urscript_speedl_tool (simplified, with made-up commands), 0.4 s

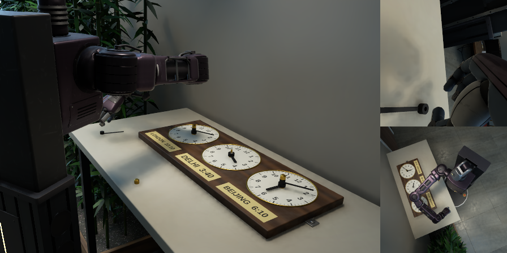R -280 434 1130, -43 89 13, -29 0 -96, 14, tips 14 21 91, 14 59 92, 5 36 62, -8 34 55, -18 33 50. Base. Camera 474, 1 36 93, 100 -3 0

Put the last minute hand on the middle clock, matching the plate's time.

speedl(in_tool([-0.001, -0.002, 0.026, 0.00, 0.00, 0.00]), a=5)
rq_move(208)
set_thumb([0.000, 0.000, 0.000])
set_index([0.000, 0.000, 0.000])
set_middle([0.000, 0.000, 0.000])
set_ring([0.000, 0.000, 0.000])
set_little([0.000, 0.000, 0.000])
set_base([0.000, 0.000, 0.000])
